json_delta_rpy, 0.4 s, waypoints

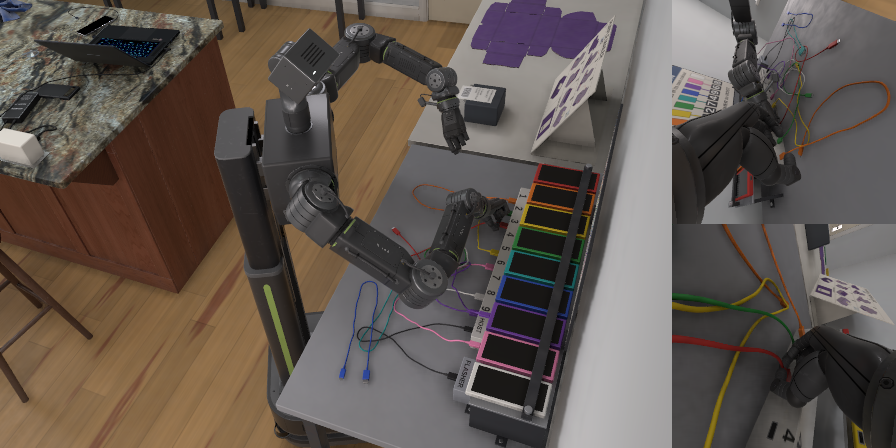R 559 -25 19, 49 -23 -84, 43 90 0, 0, tips 16 30 89, 17 41 89, 5 37 54, -8 34 48, -18 34 44. L 472 182 141, 34 -6 -94, 18 98 0, 15, tips 14 -20 91, 14 -59 92, 6 -37 62, -8 -34 56, -17 -33 50. Base. Camera 199 -1282 1370, -5 70 -71, 99 -4 -11

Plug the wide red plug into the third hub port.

{"right": {"position": {"x": -0.2, "y": 0.7, "z": -1.0}, "rotation": {"roll": -0.1, "pitch": 0.0, "yaw": 0.0}, "thumb": {"thumb_x": -2.0, "thumb_y": -1.0, "thumb_z": 1.0}, "index": {"index_x": -1.0, "index_y": 6.0, "index_z": 1.0}, "middle": {"middle_x": 0.0, "middle_y": 0.4, "middle_z": 4.3}, "ring": {"ring_x": 0.0, "ring_y": -0.6, "ring_z": 2.4}, "little": {"little_x": 0.0, "little_y": -0.6, "little_z": 2.7}}, "left": {"position": {"x": 1.6, "y": -0.9, "z": -0.6}, "rotation": {"roll": 0.0, "pitch": 0.1, "yaw": 0.0}, "thumb": {"thumb_x": -0.1, "thumb_y": -0.2, "thumb_z": 0.0}, "index": {"index_x": -0.3, "index_y": -0.3, "index_z": -0.1}, "middle": {"middle_x": 0.0, "middle_y": 0.0, "middle_z": 0.1}, "ring": {"ring_x": -0.1, "ring_y": -0.1, "ring_z": -0.6}, "little": {"little_x": -0.3, "little_y": 0.0, "little_z": -0.5}}, "base": {"forward": 0.1, "left": 0.0, "turn_left": 0.0}}
